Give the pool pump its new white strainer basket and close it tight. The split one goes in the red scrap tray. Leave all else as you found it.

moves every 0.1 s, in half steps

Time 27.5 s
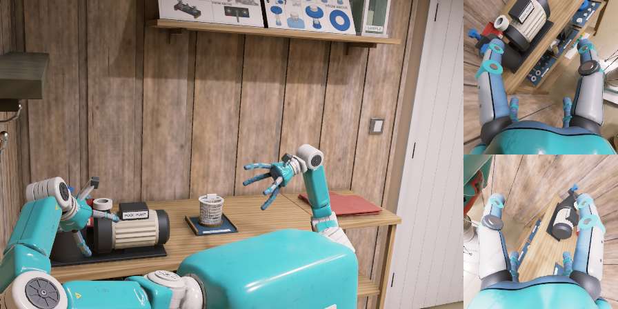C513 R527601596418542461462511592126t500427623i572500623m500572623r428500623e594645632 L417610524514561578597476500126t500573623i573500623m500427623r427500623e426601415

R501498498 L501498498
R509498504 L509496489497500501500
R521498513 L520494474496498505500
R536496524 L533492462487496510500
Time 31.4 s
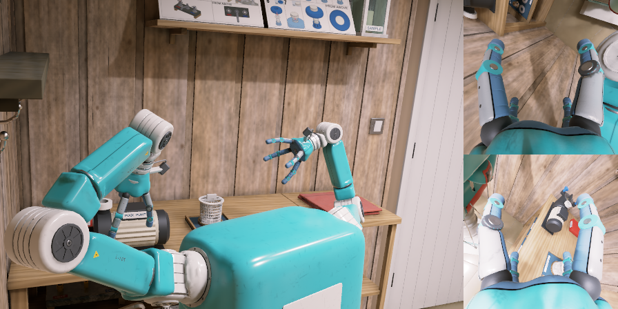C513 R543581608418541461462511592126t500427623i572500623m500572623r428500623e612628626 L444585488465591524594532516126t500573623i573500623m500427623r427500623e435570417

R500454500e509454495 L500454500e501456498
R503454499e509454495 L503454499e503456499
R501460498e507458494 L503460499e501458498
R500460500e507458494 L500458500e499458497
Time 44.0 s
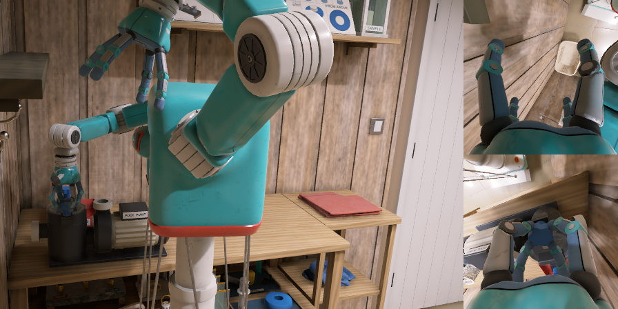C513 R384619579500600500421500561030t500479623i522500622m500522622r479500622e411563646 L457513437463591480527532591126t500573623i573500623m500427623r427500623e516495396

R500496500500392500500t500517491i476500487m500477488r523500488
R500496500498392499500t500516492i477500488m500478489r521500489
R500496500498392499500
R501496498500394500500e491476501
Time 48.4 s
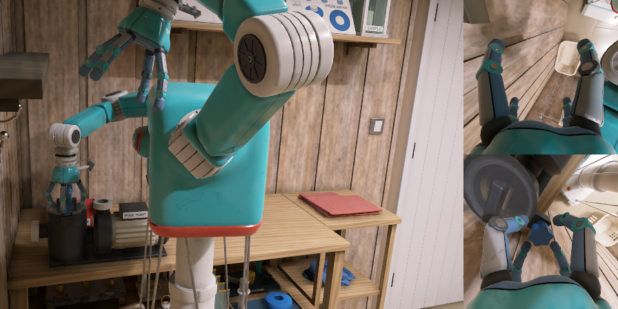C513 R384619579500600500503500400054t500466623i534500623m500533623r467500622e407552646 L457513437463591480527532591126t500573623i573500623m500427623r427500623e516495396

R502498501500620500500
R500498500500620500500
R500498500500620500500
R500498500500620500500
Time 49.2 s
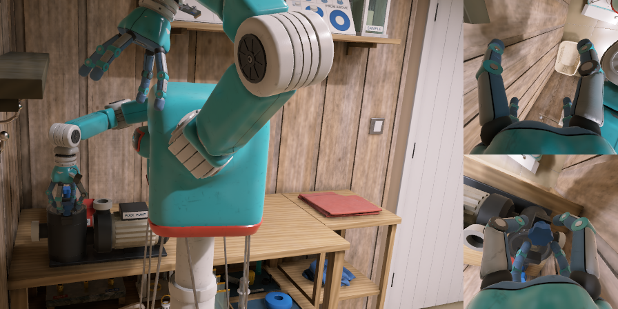C513 R383619579500600500402500519054t500466623i534500623m500533623r467500622e409559647 L457513437463591480527532591126t500573623i573500623m500427623r427500623e516495396

R500498500500620500500
R502498501502620501500
R502498501502620501500
R502498501500612500500e506516496
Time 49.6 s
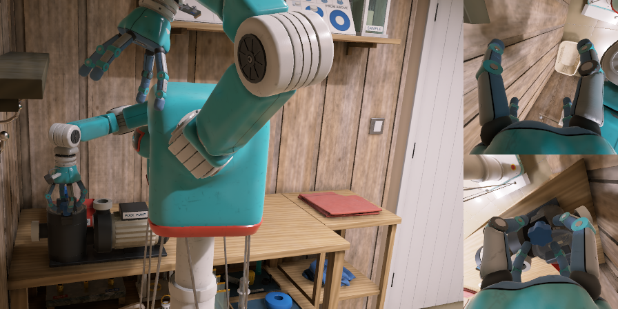C513 R384619579500600500453500588054t500466623i534500623m500533623r467500622e411564646 L457513437463591480527532591126t500573623i573500623m500427623r427500623e516495396

R500498500500570500500
R500496500500526500500
hold
hold
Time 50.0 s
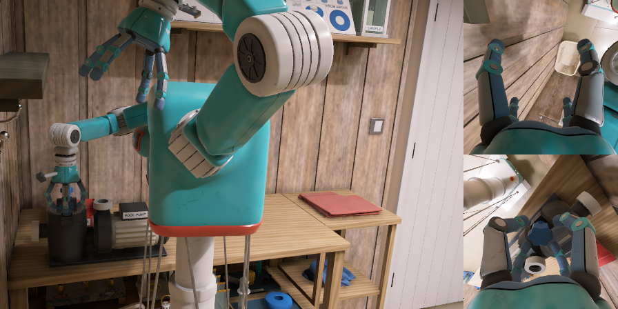C513 R384619579500600500473500596054t500466623i534500623m500533623r467500622e411564646 L457513437463591480527532591126t500573623i573500623m500427623r427500623e515495396

Rt500503500i496500500m500497500r503500500
Rt500511500i489500500m500489500r511500500
Rt500511500i489500500
Rt500510500i490500500m500490500r510500500
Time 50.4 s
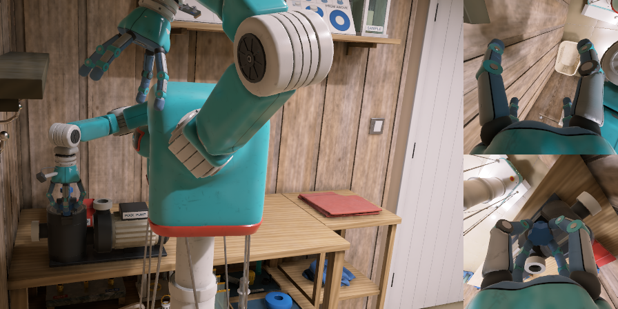C513 R384619579500600500472500596035t500476623i525500623m500525623r476500623e411564646 L457513437463591480527532591126t500573623i573500623m500427623r427500623e515495396

Rt500507497i488500496m500489496r511500496
Rt500517491i475500486m500476487r524500487
R500498500500496500500t500526483i463500473m500464474r536500474
R500496500500474500500t500526484
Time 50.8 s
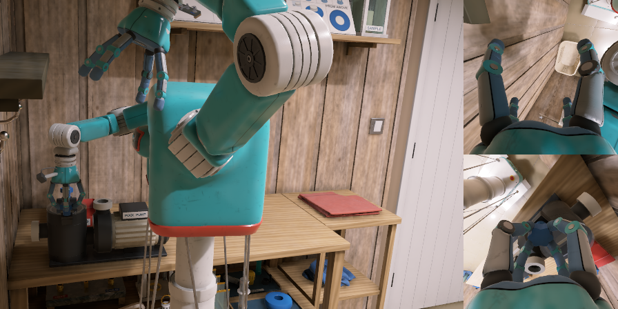C513 R384619579500600500469500595029t500479622i521500622m500521621r479500621e411565646 L456513437463591480527532591126t500573623i573500623m500427623r427500623e515495396

R500496500500448500500t500526483i463500473m500464474r536500474
R500496500499420502500t500527483i463500472r536500473
R500496500499400502500m500464473
R500496500500390500500r537500473
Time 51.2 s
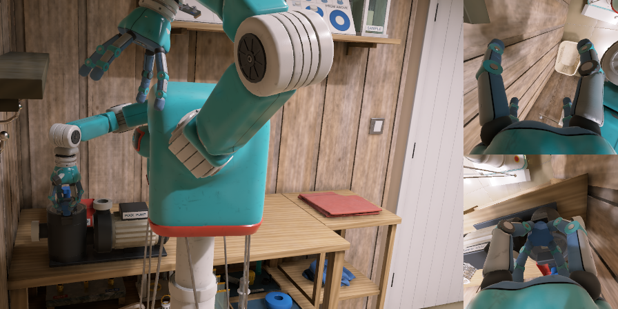C513 R384619579500600500419500558029t500479622i521500622m500521621r479500621e411562646 L457513437463591480527532591126t500573623i573500623m500427623r427500623e515495396

R500496500500388500500
R500496500498388499500
R500496500500388500500
R500496500500388500500
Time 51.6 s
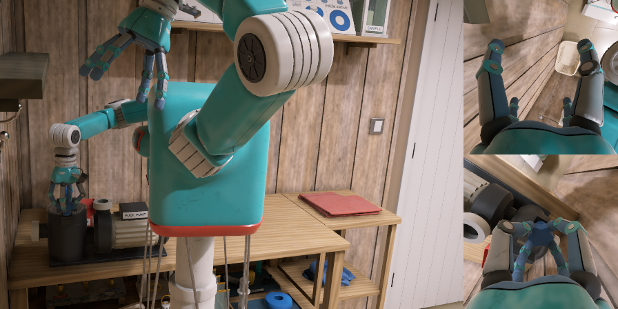C513 R384619579500600500402500479029t500479622i521500622m500521621r479500621e409558646 L457513437463591480527532591126t500573623i573500623m500427623r427500623e515495396

R500496500500388500500
R500496500498388499500
R500496500498390499500e492476499
R500496500500388500500
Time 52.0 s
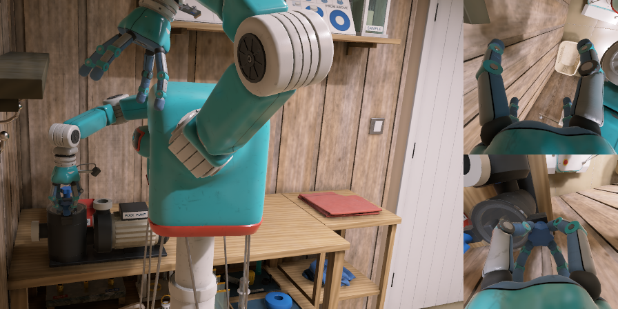C513 R383619579500600500450500414029t500479622i521500622m500521621r479500621e408554646 L457513438463591480527532591126t500573623i573500623m500427623r427500623e515495396

R500496500500388500500
R500496500500388500500
R499496502500388500500
R499496502498388499500
